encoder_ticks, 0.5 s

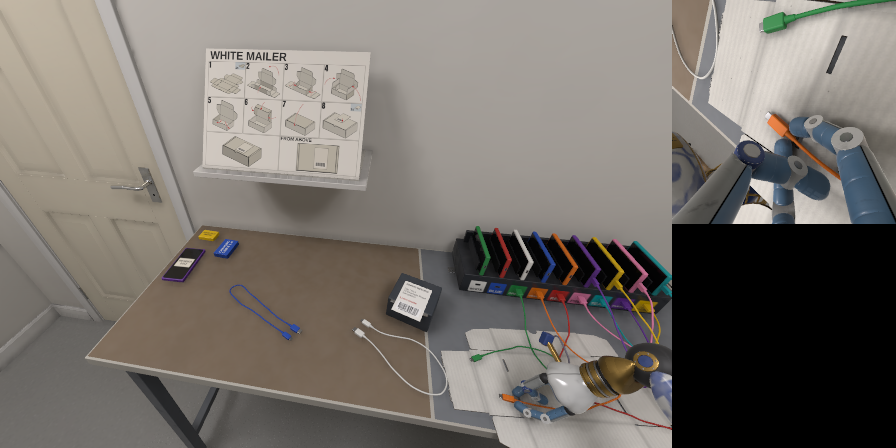R joints 98 95 92 108 118 -83 -74, 394 -177 21, 8 56 -83, -10 -82 -56, 22, tips 0 28 102, 13 7 147, -13 7 147. Torso joints 530. Base. Camera 26 165 719, 79 13 -60, 17 -99 0
3162,3127,3094,3280,3396,1107,1208,22,0,28,102,13,7,147,-13,7,147,530,0,0,2048

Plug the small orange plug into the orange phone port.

3162,3128,3092,3281,3395,1108,1209,0,0,28,102,2,2,142,-2,3,142,530,0,0,2048
